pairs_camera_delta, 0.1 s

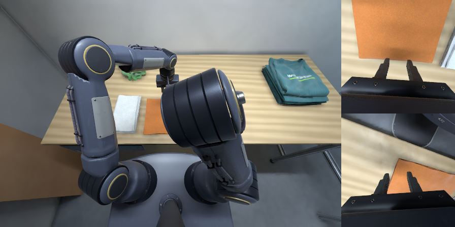R 138 44 664, -6 48 87, -91 32 -24, 43. L -13 -116 734, 2 50 87, -100 1 2, 43. Base. Head 0 60. Camera 1496, 0 -49 -87

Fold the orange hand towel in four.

R: position x=-3 y=+7 z=+5 rotation rx=-1.3 ry=+2.3 rz=+5.8 | L: position x=+35 y=-5 z=+16 rotation rx=+0.4 ry=-2.3 rz=+1.3 | base forward=+0 left=+0 turn_left=+0.0
